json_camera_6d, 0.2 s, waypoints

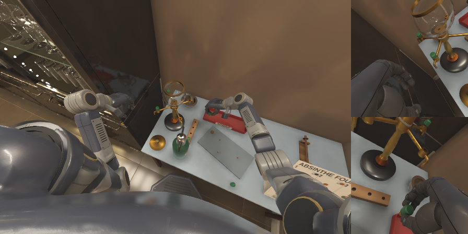R 225 -24 831, -1 50 87, -78 -55 31, 12, tips 15 34 124, 24 61 125, 6 61 125, -10 43 56, -22 42 51. L -233 -28 631, 0 50 86, -39 79 -47, 36, tips 15 -21 124, 23 -72 126, 6 -72 125, -10 -41 66, -21 -39 60. Base. Head 12 60. Camera 885, 0 -50 -86
{"right": {"position": [0.225, -0.024, 0.831], "rotation": [-0.628, 0.672, -0.393, -0.778, -0.547, 0.309], "gripper": 0.012, "thumb": [0.015, 0.034, 0.124], "index": [0.024, 0.061, 0.125], "middle": [0.006, 0.061, 0.125], "ring": [-0.010, 0.043, 0.056], "little": [-0.022, 0.042, 0.051]}, "left": {"position": [-0.233, -0.028, 0.631], "rotation": [0.921, 0.337, -0.194, -0.389, 0.795, -0.466], "gripper": 0.036, "thumb": [0.015, -0.021, 0.124], "index": [0.023, -0.072, 0.126], "middle": [0.006, -0.072, 0.125], "ring": [-0.010, -0.041, 0.066], "little": [-0.021, -0.039, 0.060]}, "base": [0.000, 0.000, 0.000], "head": [0.208, 1.042]}

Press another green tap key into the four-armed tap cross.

{"right": {"position": [0.230, -0.066, 0.806], "rotation": [-0.600, 0.690, -0.403, -0.800, -0.521, 0.298], "gripper": 0.001, "thumb": [0.018, 0.056, 0.116], "index": [0.022, 0.049, 0.121], "middle": [0.005, 0.051, 0.121], "ring": [-0.011, 0.042, 0.056], "little": [-0.021, 0.041, 0.051]}, "left": {"position": [-0.233, -0.028, 0.631], "rotation": [0.923, 0.334, -0.192, -0.385, 0.798, -0.464], "gripper": 0.037, "thumb": [0.015, -0.021, 0.124], "index": [0.023, -0.072, 0.125], "middle": [0.006, -0.072, 0.125], "ring": [-0.010, -0.041, 0.065], "little": [-0.022, -0.040, 0.058]}, "base": [0.000, 0.000, 0.000], "head": [0.210, 1.042]}
